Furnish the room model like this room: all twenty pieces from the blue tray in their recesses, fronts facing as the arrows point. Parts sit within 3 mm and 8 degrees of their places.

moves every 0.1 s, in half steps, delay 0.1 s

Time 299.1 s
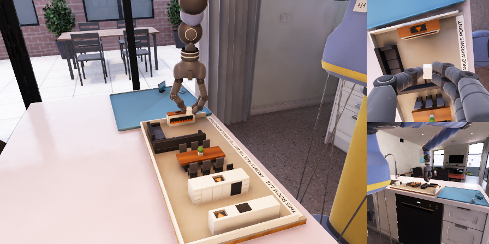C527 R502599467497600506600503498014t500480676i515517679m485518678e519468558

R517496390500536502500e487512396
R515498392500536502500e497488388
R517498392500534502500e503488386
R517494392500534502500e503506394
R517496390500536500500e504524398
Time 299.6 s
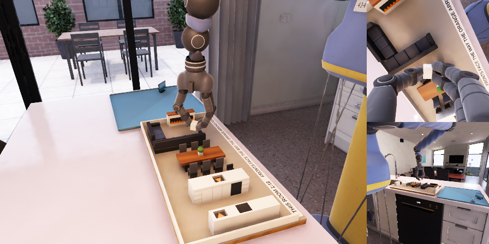C527 R506599438499600508594504465014t500480676i515517679m485518678e517466528

R515498392500536500500e512510396
R515500392500536502500e519500392
R517496392500536502500e521510393
R519496390500536502500e522524399
R517498390500536500500e531516389
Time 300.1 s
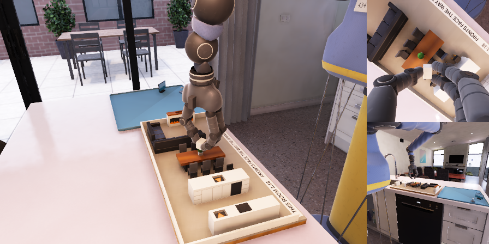C527 R510599409502600509577505436014t500480676i515517679m485518678e521468499

R515498392500536500500e539506387
R515498390500536502500e541518391
R515500392500534502500e542536395
R516504396500534502500
R516510400500534500500
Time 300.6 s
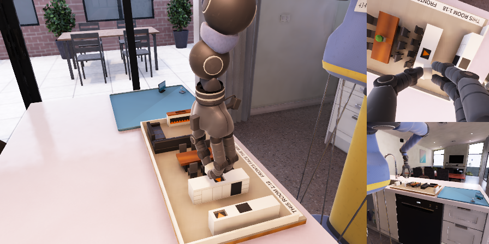C527 R513599379505599510551506414014t500480676i515517679m485518678e531473470

R514518414500530500500
R512524434500524502500
R509526460500516502500
R506526482500510502500
R502514496
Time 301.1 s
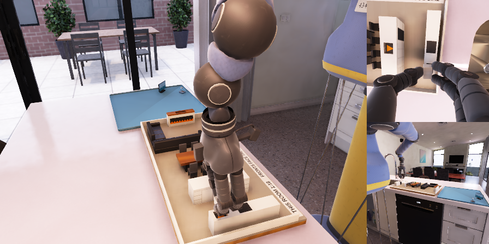C527 R516605358508599510528507404014t500480676i515517679m485518678e542485450

hold
hold
R502498502498500500500
hold
hold
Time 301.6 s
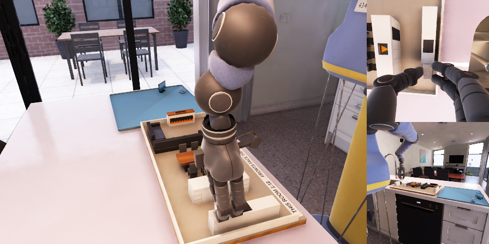C527 R516607357508599509526507404014t500480676i515517679m485518678e542487449

R502504500
R500510502
R500508502500500498500
R498502500
R500500498
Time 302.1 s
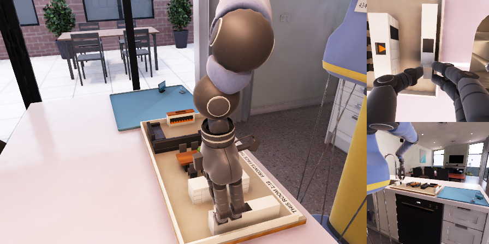C527 R516609357508599509526506404014t500480676i515517679m485518678e542488449

R500502498498500502500
R502504500492500504500
R502506506486500506500
R504504508482500508500
R506504510484500508500t500506499m500497499e463498557
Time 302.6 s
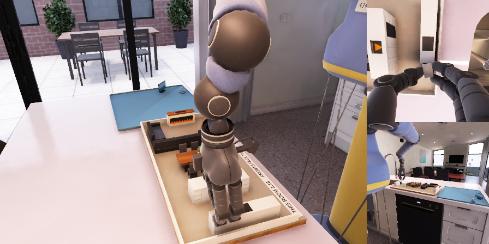C527 R515610357506600504526502403012t500481676i515516678m485516678e538488454

R506502506490500504500t500506498i500493497m500497499e479500535
R506502502i500492497
hold
hold
R506494502
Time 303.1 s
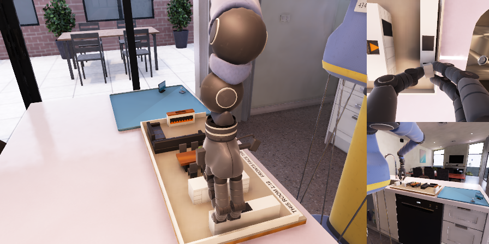C527 R515610358502600496525496403011t500482676i515517678m485515677e533487462

R504488502498500498500
R502488502496508494500
R498492504494514488500t500503499i500493497m500501500
R496494504492516484500
R496496502490518484500t500504499
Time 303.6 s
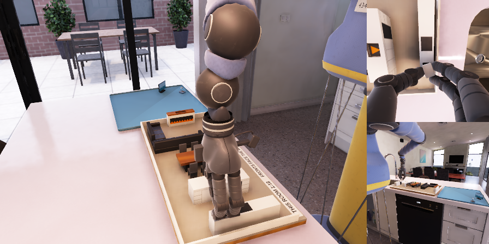C527 R515609358506600493520492402010t500482676i515516678m485514677e531488466

R496496502490518484500i500494498
R498494502492516486500
R500494502496510490500m500499500
R504498500498504496500
Ri500493498
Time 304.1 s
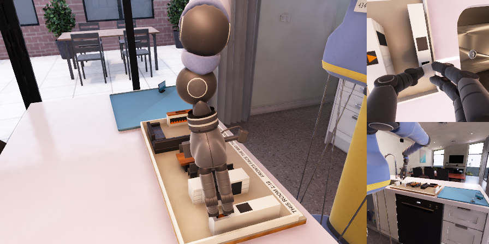C527 R514608359517597484504483401011t500482676i515516678m485515677e526494474

Rt500505498
Rt500506498
hold
Ri500492497m500499500
R502498502
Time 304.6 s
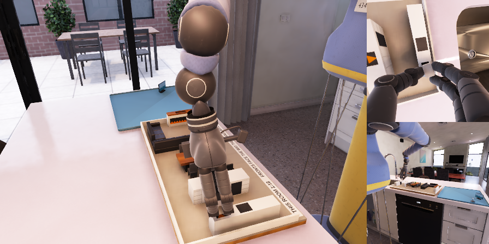C527 R514608359517597484504483402011t500482676i515516678m485514677e526494475

hold
R504498500t500506498
hold
hold
R520498504510504500500
R536500507518508498500
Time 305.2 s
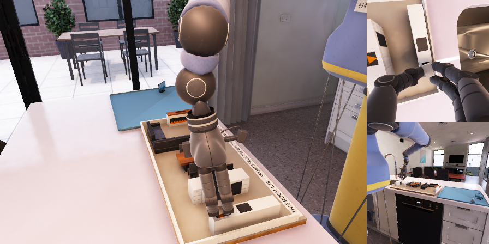C527 R515608359517597485503484401010t500482676i515516678m485514677e526494475

R542500507518508498500e525490453
R538502505516506498500e521494457
R522502503512504500500
R510506502
R504508502
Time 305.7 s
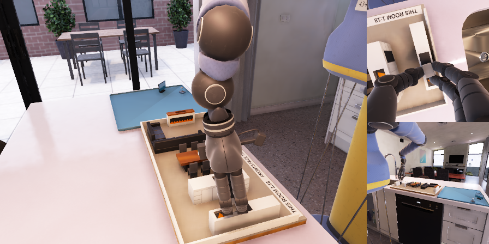C527 R522609361518598497498497400010t500482676i515516678m485514677e530492466

R502504500
R502500500
hold
hold
Rt500503499i500495498
Rt500501500i500499500
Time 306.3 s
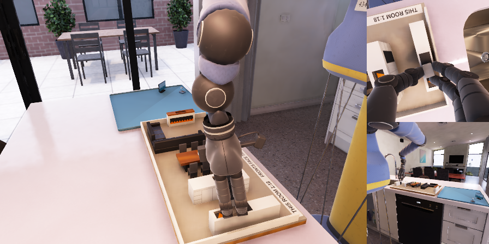C527 R523610361518598497498497400010t500482676i515516678m485514677e531493465

Rt500498500i500502500m500502500
Rt500497500i500503500m500503500
Rt500496500i500504500m500505500
Rt500494500i500507500m500509501
Rm500510501
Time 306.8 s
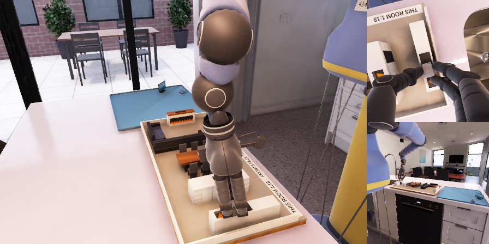C527 R522610361518598497498497400017t500478676i515520678m485516677e531493466

Ri500504499m500510501
Rm500509501
Rm500507501
R502492500500498500500m500505501
R504478500500496502500m500503501
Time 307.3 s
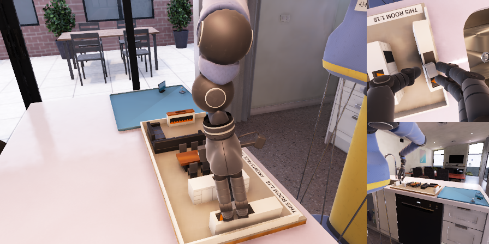C527 R523610361518598497498497400029t500474676i515525678m485527678e531493466

R504472500500490506500m500501501
R504476500498478510500m500497500
R506484500498470514500m500495500
R504486500498468516500
R506488500498470516500
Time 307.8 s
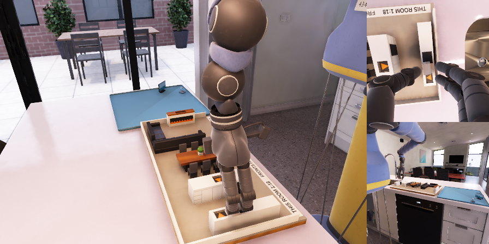C527 R523605361511599498516497401028t500474676i515525678m485526678e531487465

R504488500496474514500
R506490500496480510500
R506492500498488506500
R506494498500494502500
R504496498
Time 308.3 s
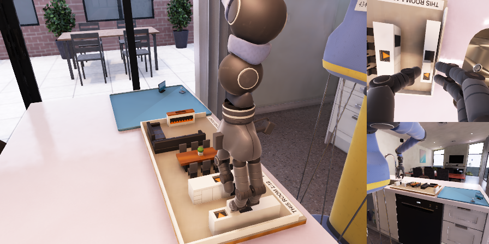C527 R523603361501600497534497406028t500474676i515525678m485524678e532481466

hold
hold
R502502504500502502500
R502506508500504502500
R504516506500504500500e498514502
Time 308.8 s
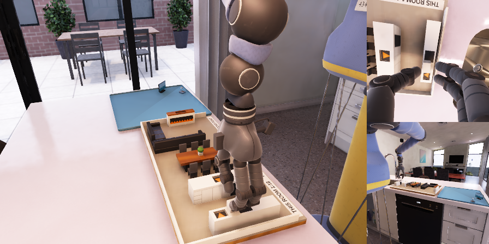C527 R523603361501600497534497406028t500474676i515525678m485524678e532481466

R504524502e500518498
R502524500e502518494
R502516500
R504508500
hold
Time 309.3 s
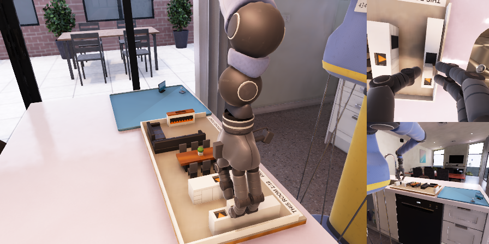C527 R524609362501600497532497405028t500474676i515525678m485524678e532484466

hold
Rt500504501i500496501m500494500
hold
Rt500505500i500496500
Rt500506500i500494500m500494500
Rt500506500i500494500m500494500
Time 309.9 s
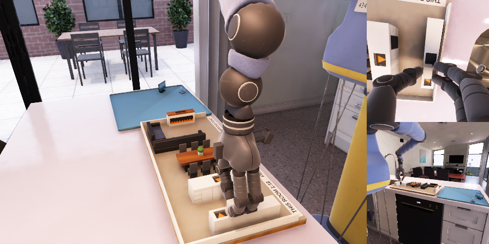C527 R524609362501600497532497405019t500479677i515521678m485519678e532484465

Rt500501500m500494500
Rt500503498i500498498m500498498
Rt500506497i500496498m500496498
Rt500510496i500496497m500495497
Ri500495498
Ri500494498m500494498
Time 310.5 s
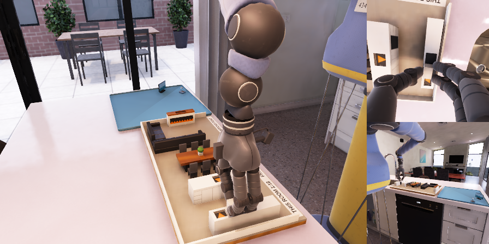C527 R524609362501600497532497405015t500480677i515519678m485517678e532484465

hold
hold
R496480498502500500500
R488466494506500498500
R476474485514500494500
R467494479520498492500
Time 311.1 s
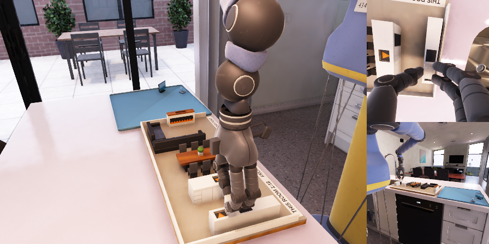C527 R521605361503600500532500405014t500481677i515519678m485517678e533482464

R473508479516498494500
R486512486510500498500
R494508498
hold
hold
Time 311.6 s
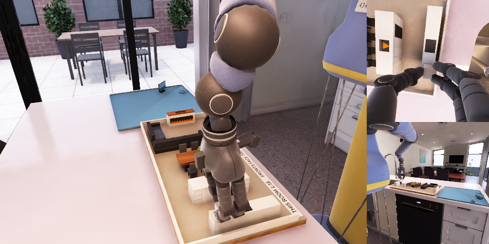C527 R516607358507599511533508406014t500481677i515519678m485517678e543486448

hold
R502498500
hold
R502502500500498500500
R502506502500494502500
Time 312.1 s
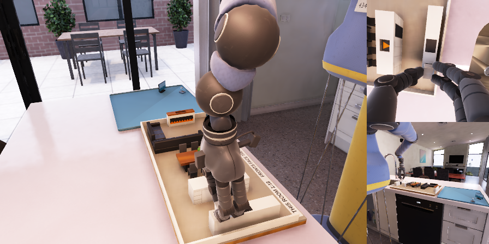C527 R516607358507599510533508406014t500481677i515519678m485517678e543486448

R502508502500494502500
R504506502
R502502500
R500500496
R500500496496500502500
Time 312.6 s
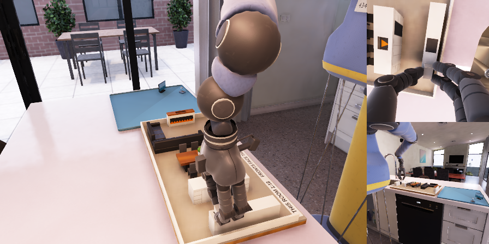C527 R516609358506599511536508407014t500481677i515519678m485517678e543487447

R502504502488500506500
R502504508482500510500
R504504514480500510500
R504502510482500506500
hold
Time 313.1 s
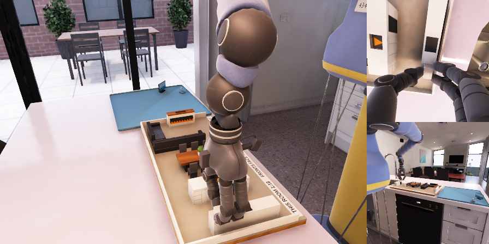C527 R516610358499600499536499407014t500481677i515519678m485517678e536486458

hold
hold
hold
R502498500
hold
hold
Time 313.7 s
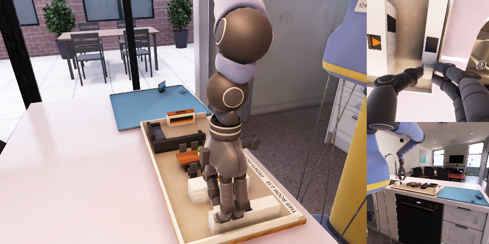C527 R516610358499600496536497407014t500481677i515519678m485517678e533486463

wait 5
Rt500506498i500496499m500495498
Rt500502500i500499500m500499500
Rt500499500i500501500m500501500
Rt500498500i500503500m500502500
Rt500497500i500504500m500504500
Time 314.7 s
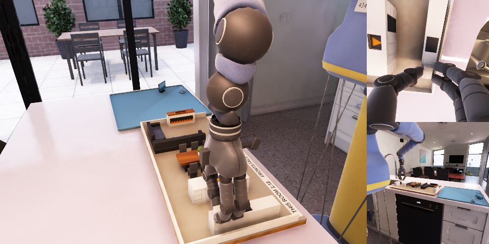C527 R516610358499600496536497407017t500479677i515519678m485518679e533486463

Rt500497500i500504500
Ri500502500m500504500
Ri500500501
R504492500i500499500
R504474502
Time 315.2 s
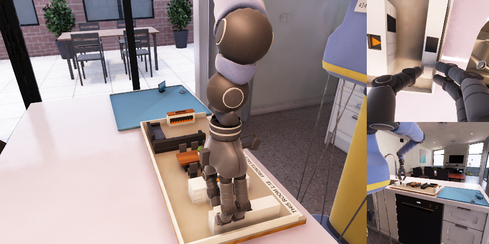C527 R516610358499600496536497407024t500476677i515523678m485523678e533486463

R502458510
R495452542500496500500
R486452576500492500500t500505499i500495500m500494499
R480464601500490500500e462464589
R479482609500490498500t500502499i500501500m500499499e464472593
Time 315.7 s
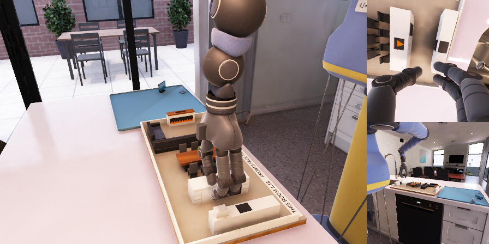C527 R514600369498600496540497408020t500478677i515520678m485521678e529478473

R479492611502490498500t500504499i500498499m500497499
R481496608502490498500t500500501i500499500m500500501
R481498606500490498500t500504499i500495499m500496499
R481498608500490498500t500507497i500493498m500494498e478488599
R479498609502490500500t500500501i500501500m500501500
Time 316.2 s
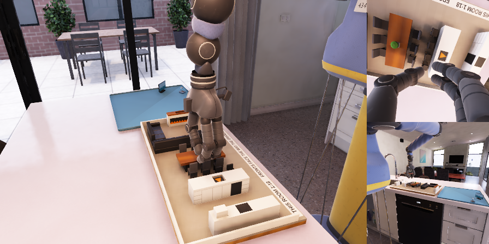C527 R509599396499600495547496412014t500481676i515518678m485518678e519473501

R479496611502490500500t500498501i500502501m500501501
R481498608502490498500
R481498610502490498500i500501501m500501501e494492596
R481498608502490500500e500486592
R481498606502492500500e502492592
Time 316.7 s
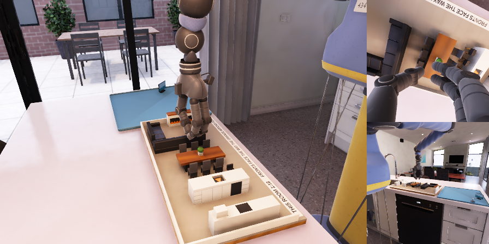C527 R503599427500600496555496417013t500482676i515518678m485517678e516469529

R481498608502492498500e504498596
R479496609502490498500e508496596
R479498609502490500500e512496594
R481498608502490500500e516496592
R481498608500490500500e520496592
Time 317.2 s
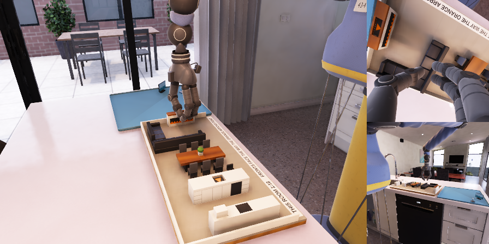C527 R496599459501600496563496423013t500481676i515518678m485518678e519466555

R479496609500490500500e522500587
R481496606502490500500e524500585
R481498610502490500500e528500585
R481496608502490500500e530502581
R481498606502490498500e530512581
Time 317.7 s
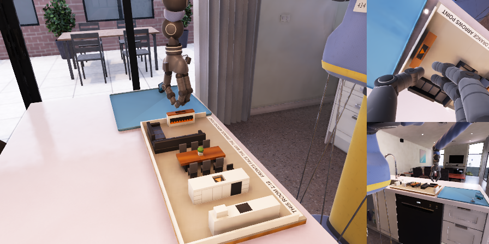C527 R490599489502600496570496429013t500481676i515518678m485518678e526464581

R481496606502492498500e530534585
R481496608502492500500
R481498608502490500500
R481498606502490500500
R481496606502490500500e537506561
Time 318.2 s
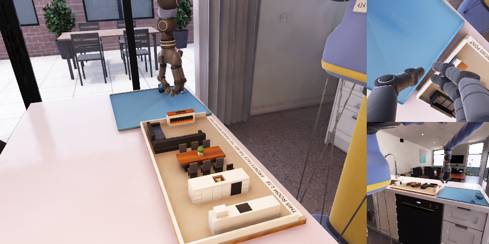C527 R484599519503600496577495436013t500481676i515518678m485518678e535469604

R481496608502490500500e539502559
R481496610502490500500e539506557
R481496608502490500500e537512553
R481496608502490500500
R481498606502492500500e535534551
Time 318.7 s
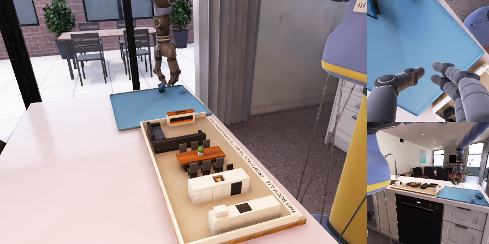C527 R479599546504600496582495443013t500481676i515518678m485518678e547471620

R481496606502492500500
R481498608502490500500
R481498606502490500500
R483500606502490500500e523506523
R482508604502490500500
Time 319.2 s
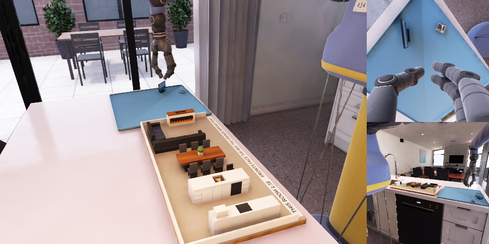C527 R472599579505600497587494451013t500481676i515518678m485518678e556477633

R482516596502492502500
R486528580502492502500
R491536558502494500500e498534504
R495536530502496500500e492534498
R498528510
